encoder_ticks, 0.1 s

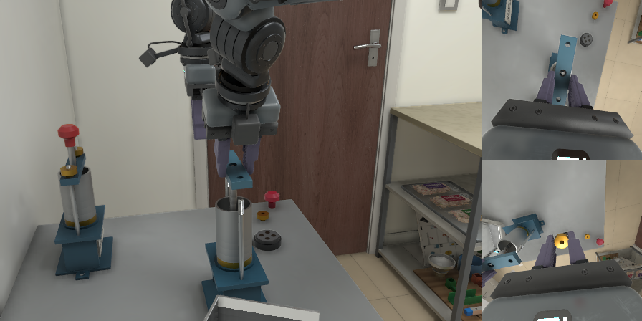R joints 87 36 -106 94 -72 -4 -29, 491 -200 252, 0 0 -100, -5 -100 0, 27. L joints 66 25 -82 92 -67 -10 -120, 466 -10 253, 0 -41 -91, -100 -1 0, 29. Torso joints 558. Camera 588 614 496, -19 -92 -35, -98 21 -1
3036,2454,844,3120,1224,2005,1721,27,2804,2329,1121,3097,1289,1930,683,29,558

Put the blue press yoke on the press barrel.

3036,2454,844,3120,1224,2005,1720,18,2793,2327,1113,3084,1305,1926,667,1,558
